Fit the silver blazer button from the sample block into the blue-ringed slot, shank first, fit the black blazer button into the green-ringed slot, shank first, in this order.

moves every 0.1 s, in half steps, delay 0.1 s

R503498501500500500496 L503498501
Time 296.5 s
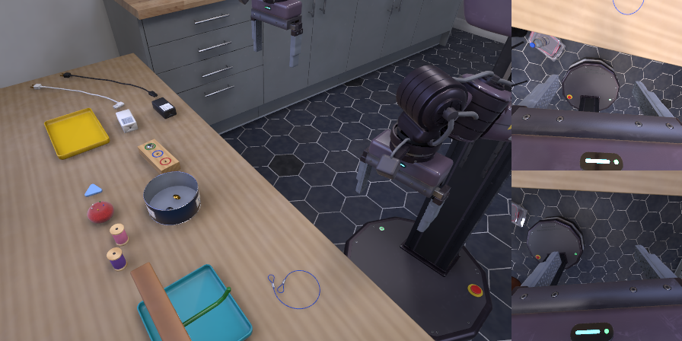C543 R510588445500600500432500574110e546479498 L557615349500600500432500573110e643588362

R493502500498502504500 L514498503
R480506498497506511487 L532498511
R460512499497510518500 L558500518
R442518498494514525477 L581500525
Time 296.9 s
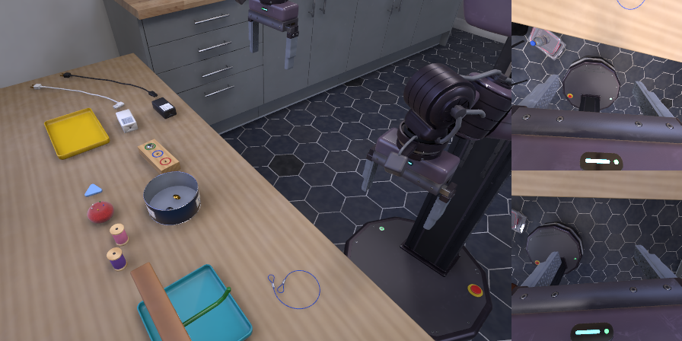C543 R507590445495600499435498576103e546480498 L562614351500600500432500574110e645589362

R430522496490516530500 L593500530
R423524498489518532491 L592500531
R422524499490518534500 L576500524
R421524497492518533490 L554500516
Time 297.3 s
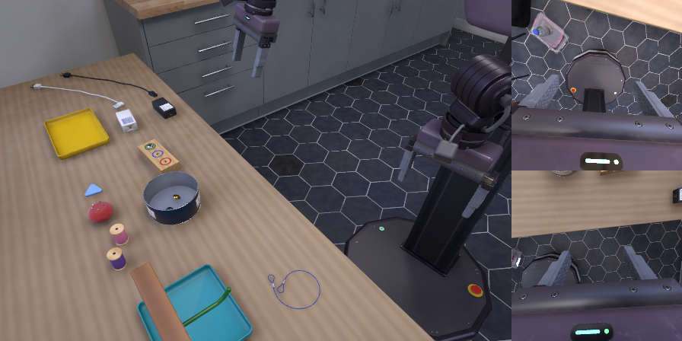C543 R491595444473596494446490584078e544485500 L581614357500600500432500574110e663592364

R420524495492518533500e478542502 L531500509
R422522496490518534491
R422518496491518531500 L504500500
R423514498492518529493
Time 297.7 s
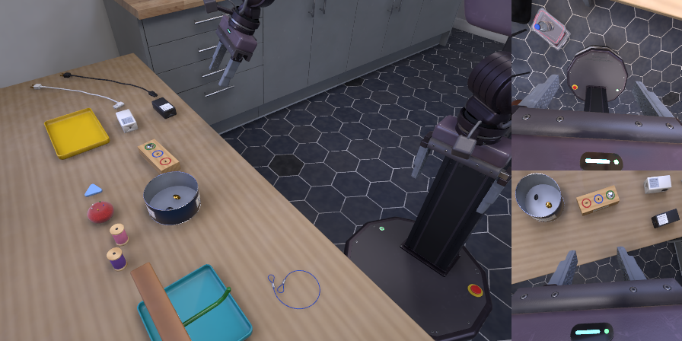C543 R473601444450587494461484591059e540494501 L586615359500600500432500573110e670592364

R425504499492518521500
R425494499492516514493
R423484500493516504500
R424474502494516494495
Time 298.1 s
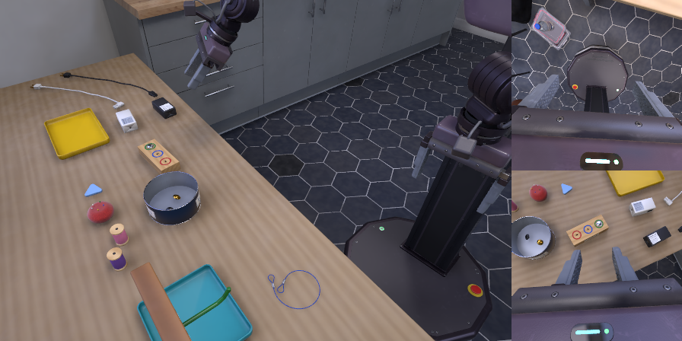C543 R455601444439579496475485596045e537510502 L586615359500600500432500573110e671592364

R431468502496516486500
R443466500497512480500
R450464495496510479496
R453462496497510480500e454542406
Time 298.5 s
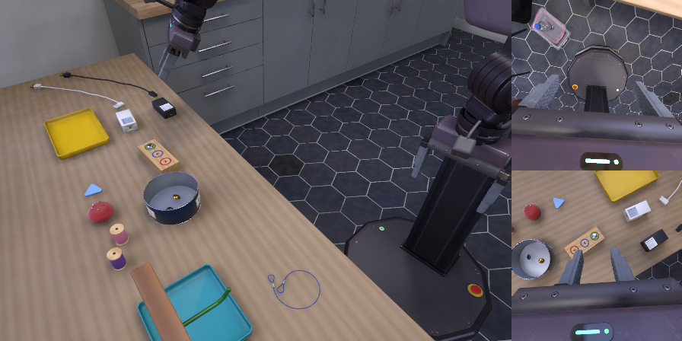C543 R441596444447585499484490598040e534536496 L586615359500600500432500574110e671592364

R456462497497508480500
R456462497496508479496 L503498501
R460462499497508480500
R464466499498508482500
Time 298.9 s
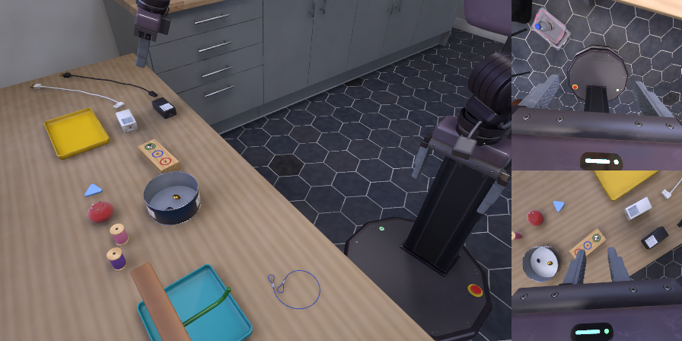C543 R429587443463593499489496599032e523539475 L586614359500600500432500573110e671592364

R468468501498508485500e469430418
R468468501499508487500e479420424
R471472502500506488500e487422440
R478474502500506488500e496450463
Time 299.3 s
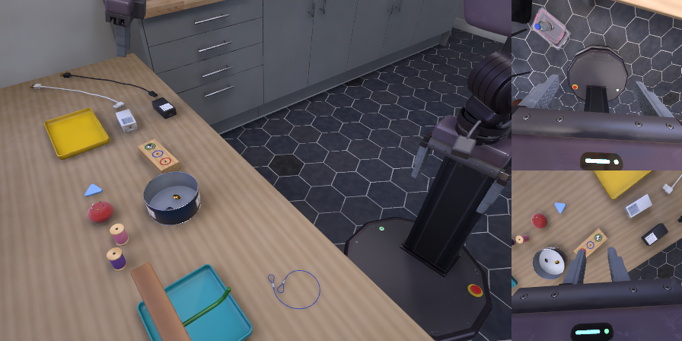C543 R421581442475597499493499600032e516523457 L586614359500600500432500573110e671592364

R490484504499504491500
hold
hold
hold
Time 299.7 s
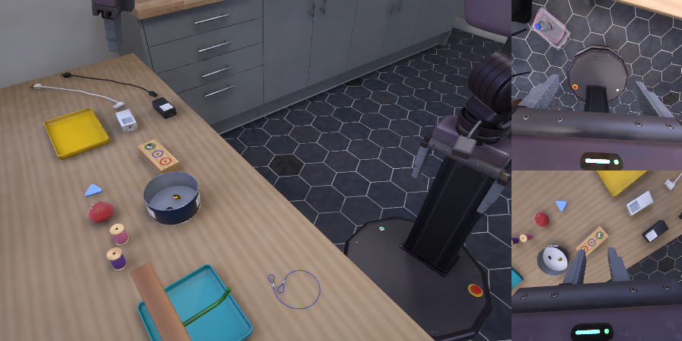C543 R418579442481598498494500600032e516516452 L586614359500600500432500573110e671592364

hold
hold
R507498500500502500500 L504500500
hold
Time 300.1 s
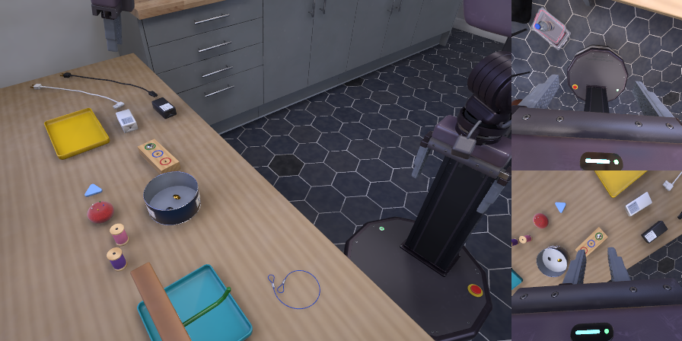C543 R418579443480598499495500600032e516516453 L586614359500600500432500573110e671592364

L506498499
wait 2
R507496500 L503500501
hold
R507498500
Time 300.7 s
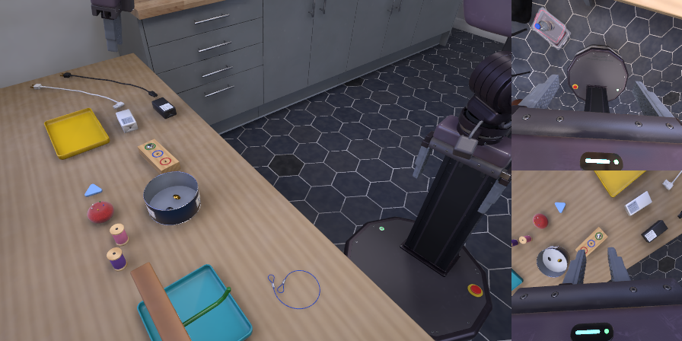C543 R418579443480598499496500600032e516517452 L586614359500600500432500573110e671592364

R507504500 L503506501
R509512499e499518498 L503514501e496516500
R509520499e499530498 L504524500e494528501
R507528500e499538498 L502530499e493536500
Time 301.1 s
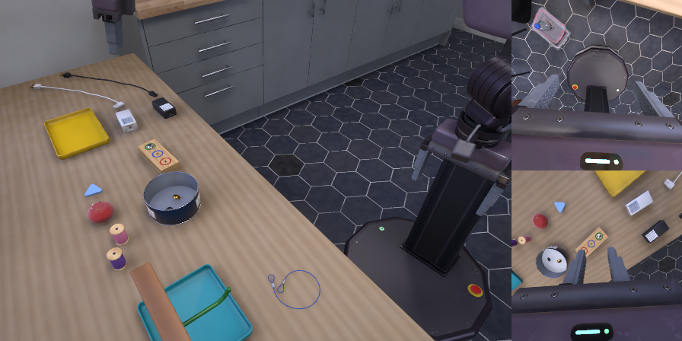C543 R418581443480598499496500600032e516518452 L586617359500600500432500573110e671593364

R507536500e501540497 L502538499e496538500
R507546500e501546497 L503546501e498540501
R507546500e501546497 L503548501e498540501
R507542500e501544497 L503544501e497540499
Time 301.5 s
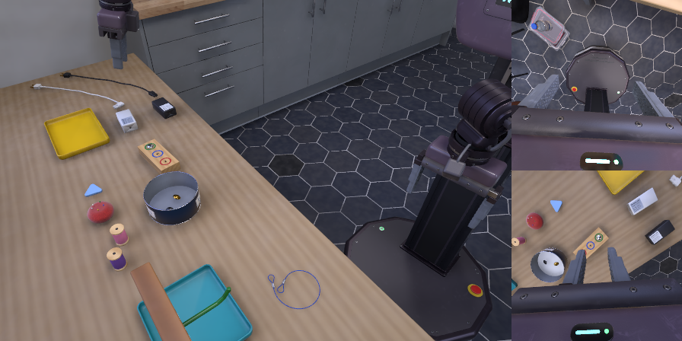C543 R418591443480598499496500600032e516527453 L586626359500600500432500573110e671601364

R507536500e501542497 L503540498e496540500
R507536500e501542497 L502538499e496540500
R507534500e501540497 L503536501e494540499
R507536500e501542497 L503538501e494540499
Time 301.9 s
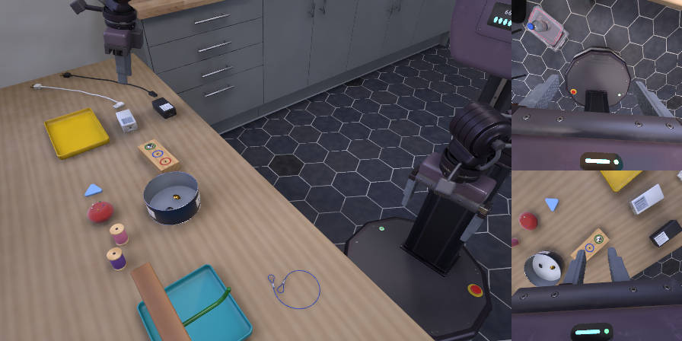C543 R418600443480598499496500600032e516536452 L586636359500600500432500573110e672610364

R507534500e501542497 L502538499e496540500
R507538500e501542497 L502540499e496540500
R507536500e501542497 L503538501e496540500
R507534500e501542497 L503538501e496540500
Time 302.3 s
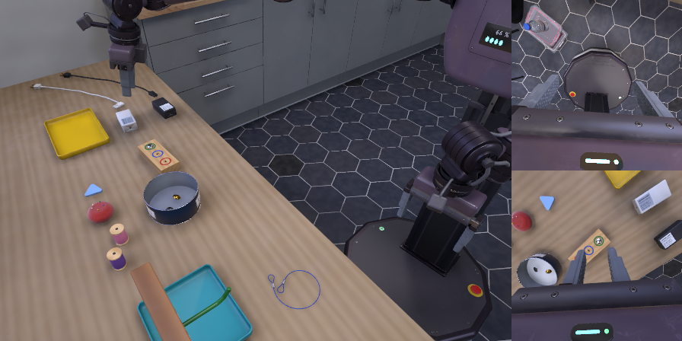C543 R418609443480598499496500600032e516544452 L586644359500600500432500573110e672619364

R507534500e501540497 L503536501e496540500
R507538500e501542497 L503540501e496540500
R506536499e501542497 L502538499e496540500
R506534499e501540497 L502536499e496540500
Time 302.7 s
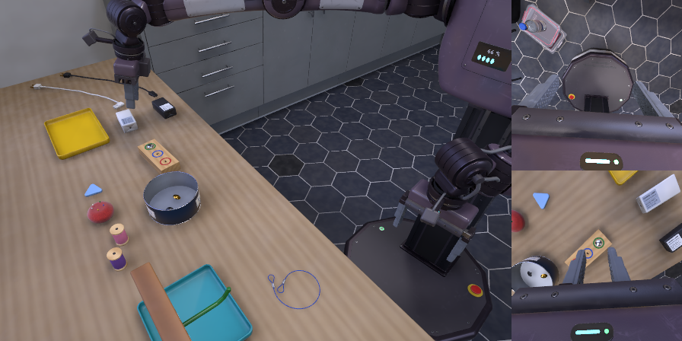C543 R418617443480598499496500600032e516553452 L586653359500600500432500573110e672628364

R507536500e501540497 L502538499e496540500
R507536500e499542498 L503538501e496540500
R507536500e499542498 L503538501e497540499
R507536500e501542497 L503538501e497540499
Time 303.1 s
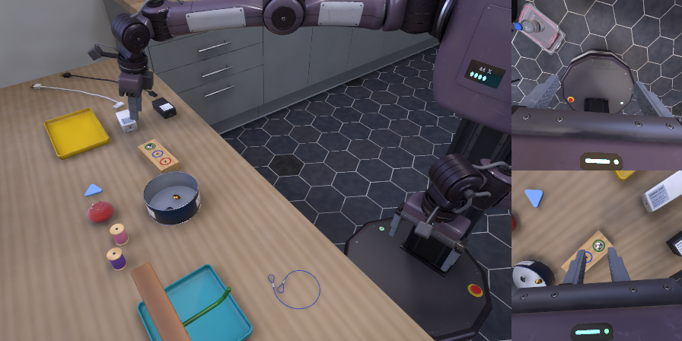C543 R418626443480598499496500600032e516562452 L586662359500600500432500573110e672636364

R507536500e501542497 L502538499e496540500
R507536500e501542497 L502538499e496540500
R507536500e501542497 L503538501e497540499
R506536501e501542497 L503540501e497540499
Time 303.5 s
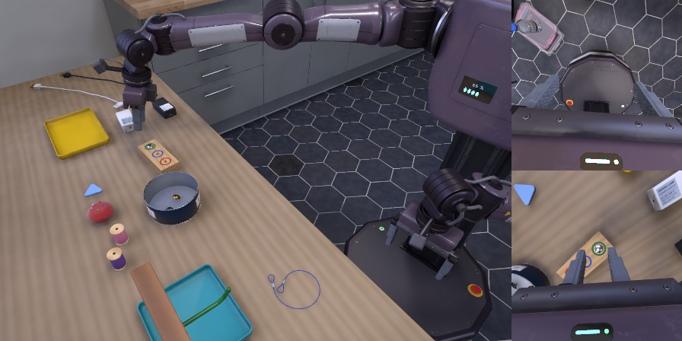C543 R418635443480598499496500600032e516571452 L586670359500600500432500573110e671645364

R504536500e501540497 L503538501e496540500
R506534499e501540497 L502536499e496540500
R506530499e499540498 L502532499e494540499
R507524500e500536500 L502526499e492540498
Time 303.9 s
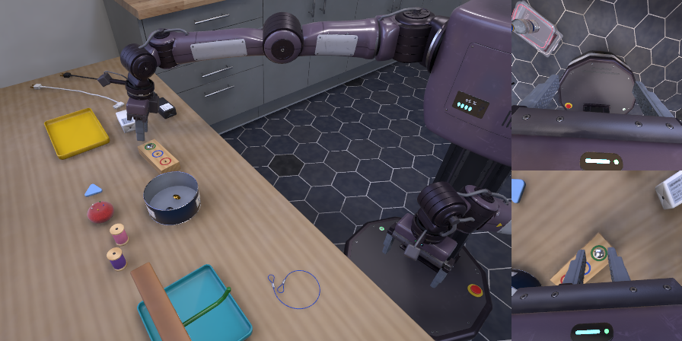C543 R418642443480598499496500600032e516579452 L586678359500600500432500573110e671654364

R507514500e499524498 L503516501e493528500
R506506501 L503508501
hold
hold
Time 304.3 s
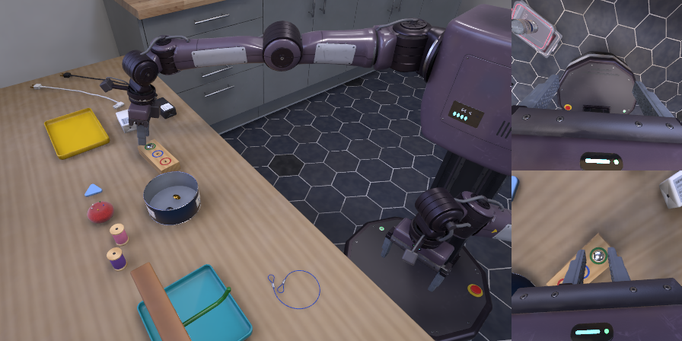C543 R418646443480598499496500600032e516584453 L586682359500600500432500573110e671659364

hold
R506498499
hold
Re499522503
Re502546503
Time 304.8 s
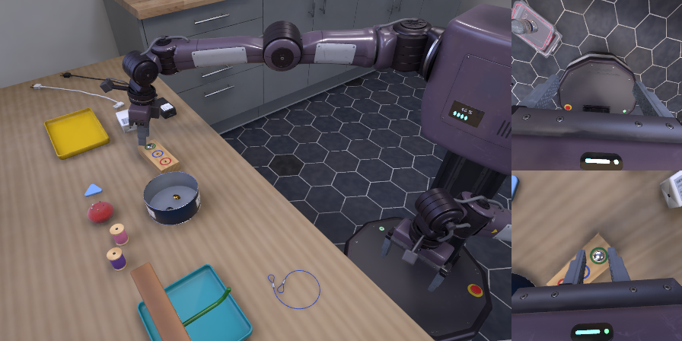C543 R418646443480598499496500600032e516584452 L586682359500600500432500573110e671659364

Re504554502
Re505552497
Re506550491
Re507542489
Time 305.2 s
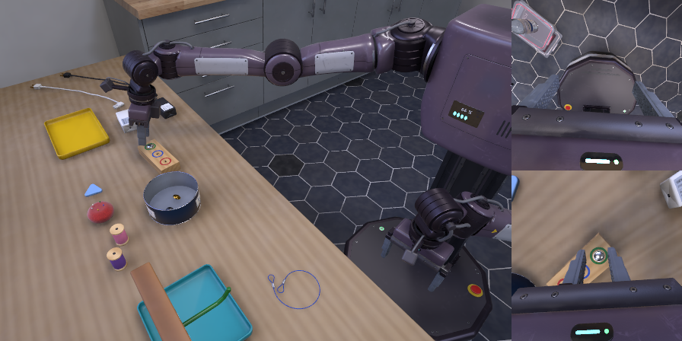C543 R418646443480598499496500600032e516595453 L586682359500600500432500573110e671659364

Re508536486
Re507530484
Re507524484
hold
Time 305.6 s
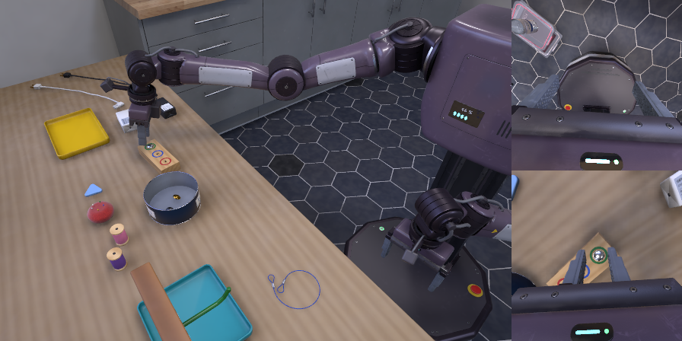C543 R418646443480598499496501600032e518604450 L586682359500600500432500573110e671659364

Re501504490
hold
R504498500
hold
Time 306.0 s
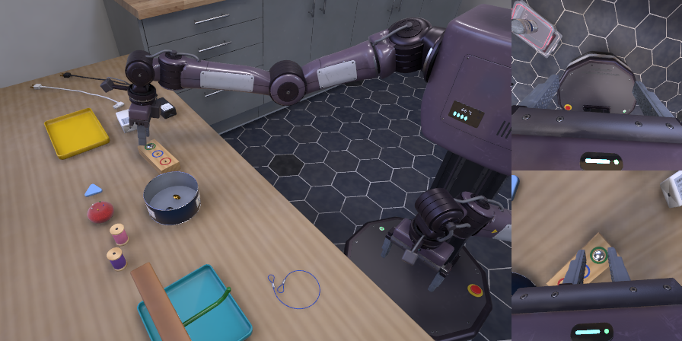C543 R418646443480598499496501600032e519606448 L586682359500600500432500573110e671659364

hold
R508510502502500499500
R509522504502500496500
R508522502
R507514503499500498500
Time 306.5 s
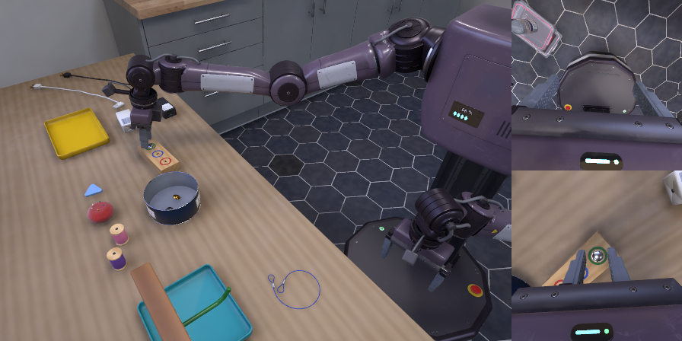C543 R419650443482598500496499600032e519607449 L586682359500600500432500573110e671659364

R507512500
R504508500
hold
hold
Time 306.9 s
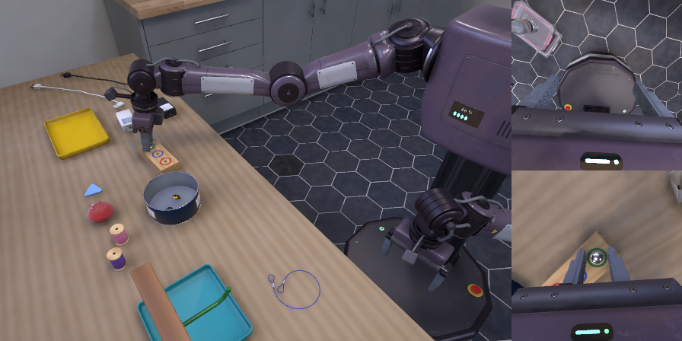C543 R419652443483598499496500600032e519607449 L586682359500600500432500573110e671659364

hold
hold
R504500500500500500468
hold
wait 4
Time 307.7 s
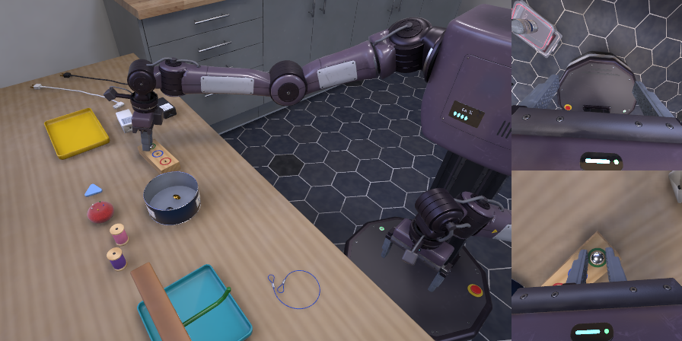C543 R419652443483598499496500600020e519607449 L586682359500600500432500573110e671659364

hold
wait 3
R504488500
R503474501
R501464502
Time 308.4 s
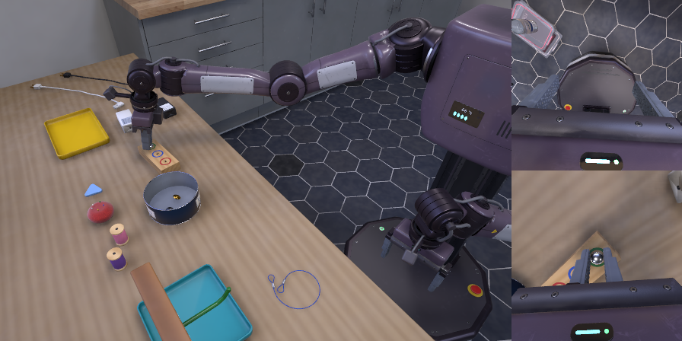C543 R419651443483598499496500600019e519607449 L586682359500600500432500573110e671659364

R501462502
R502474499
R504490500
hold
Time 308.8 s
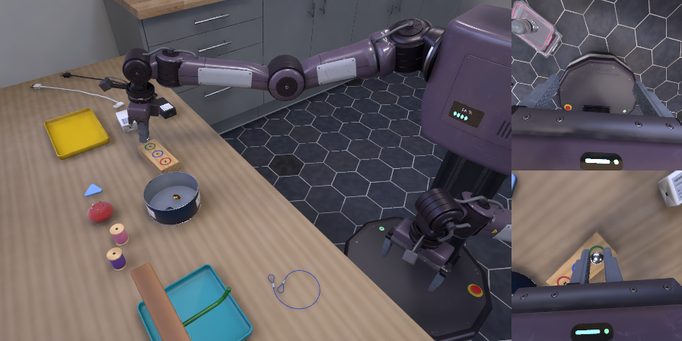C543 R418645443483598499496500600019e518603449 L586682359500600500432500573110e671659364

hold
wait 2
R507496500
R509494499
hold
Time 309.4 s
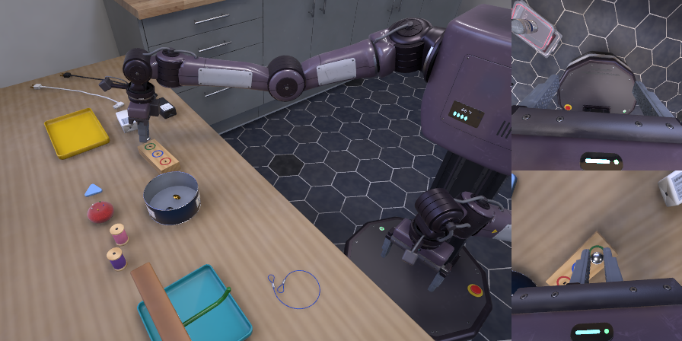C543 R419645443483598499496500600019e518604449 L586682359500600500432500573110e671659364

hold
hold
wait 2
Re499490506
R506498499500496500500
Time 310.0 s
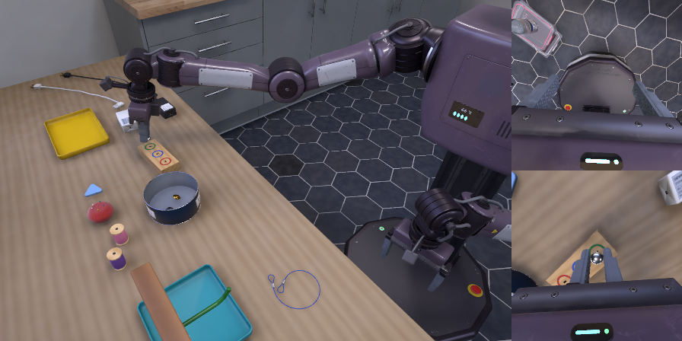C543 R419645443483598499496500600019e518604449 L586682359500600500432500573110e671659364

R510498496500488500500
R513498490500478500500
R518500484500466500500
R522502479500456500500e503510501
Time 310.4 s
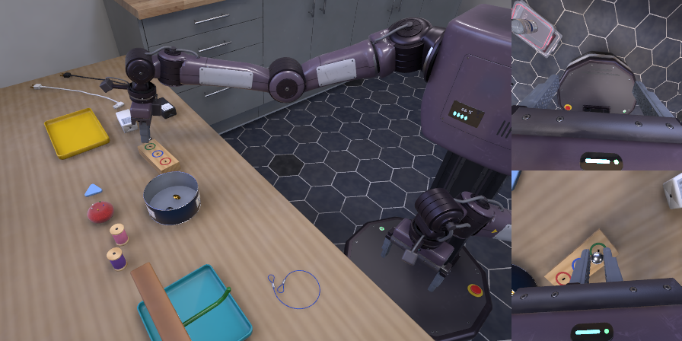C543 R420645443483598498489500599019e519605449 L586682359500600500432500573110e671659364

R524502478500448500500e499498503
R524500478500446500500e494482506
R524500478499446498500e494478506
R522502479499450498500e495480503
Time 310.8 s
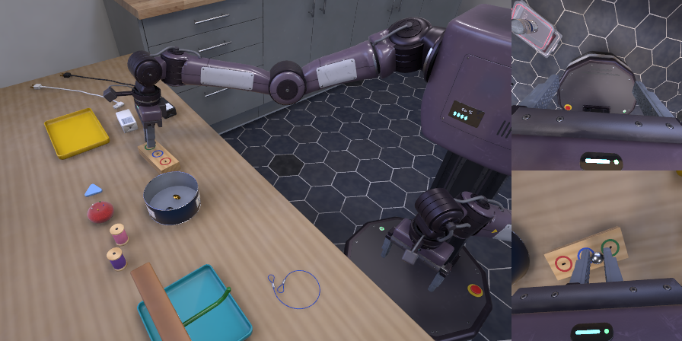C543 R424646438484598493451499587019e519606450 L586682359500600500432500573110e671659364

R520504483498460501500e496486505
R515508491498474501500e498494504
R510512496
R506512499
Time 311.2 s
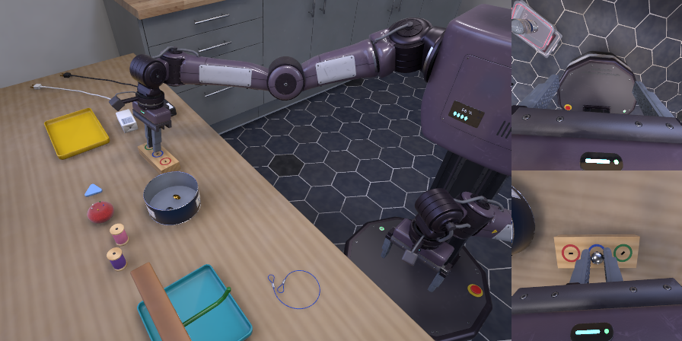C543 R427648434487598488427499569019e518604450 L586682359500600500432500573110e671659364

hold
R504500500
hold
hold
R504500500
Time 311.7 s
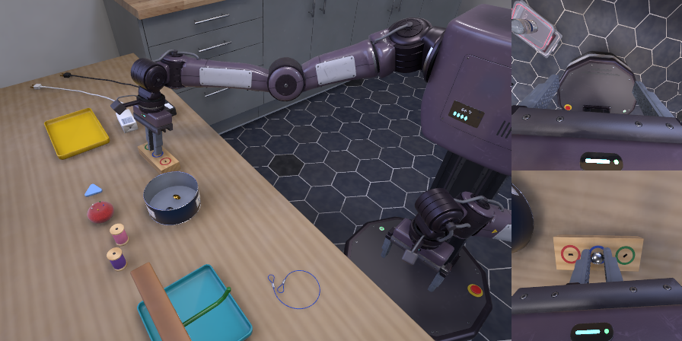C543 R427650434488598487427500568019e518605450 L586682359500600500432500573110e671659364

R503502501502498499500
R503504501
R503504501
R504506500
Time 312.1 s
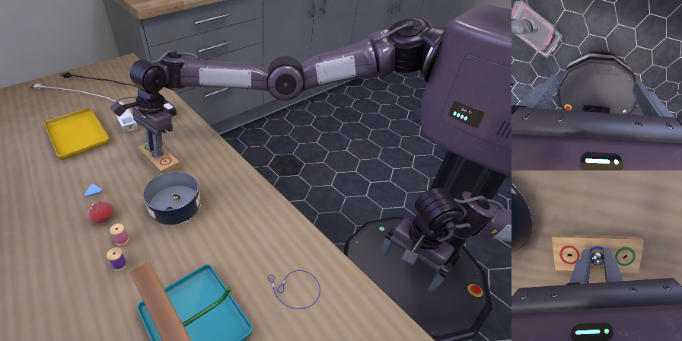C543 R427651434489599488426500568019e518604451 L586682359500600500432500573110e671659364

R504504500
R504502500
hold
hold
